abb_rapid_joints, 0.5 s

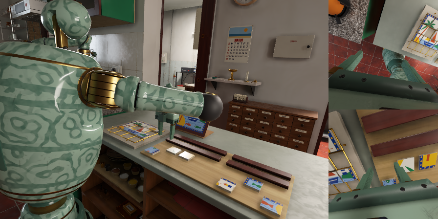R joints 88 55 -83 118 -134 109 35, 448 -235 62, 1 0 -100, -13 -99 0, 59. L joints 147 64 -108 117 163 -128 98, 400 304 294, 0 0 -100, 0 -100 0, 110. Torso joints 255. Base. Camera -279 -662 413, 82 50 -26, 53 -84 6
T_ROB_R: MoveAbsJ [87.8,54.7,-83.3,118.2,-134.1,108.7,35.5], vmax, fine, tool0;
T_ROB_R: g_MoveTo 59.1;
T_ROB_L: MoveAbsJ [146.9,64.0,-108.2,116.8,163.3,-127.6,98.1], vmax, fine, tool0;
T_ROB_L: g_MoveTo 110.0;
Set_torso [255.0];
Set_base [0.0,0.0,0.0];

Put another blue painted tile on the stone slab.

T_ROB_R: MoveAbsJ [84.4,77.9,-82.4,122.4,-129.2,101.5,20.4], vmax, fine, tool0;
T_ROB_L: MoveAbsJ [146.9,64.0,-108.3,116.7,163.3,-127.6,98.1], vmax, fine, tool0;
